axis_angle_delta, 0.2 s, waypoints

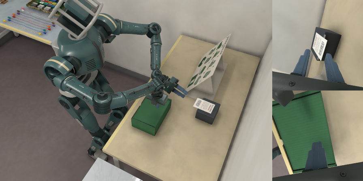R 513 -10 159, -1 13 -99, 100 -2 -1, 0. L 615 163 127, 95 -8 -31, -32 0 -95, 34. Base. Camera 855 -837 1361, -32 56 -77, 89 46 -4

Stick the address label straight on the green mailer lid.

right position: -0.1 1.1 0.5; rotation: -0.99 -0.12 0.07 5.1
left position: 3.7 1.4 -2.6; rotation: 0.09 -0.97 0.21 6.9
base: 0.0 0.0 0.0
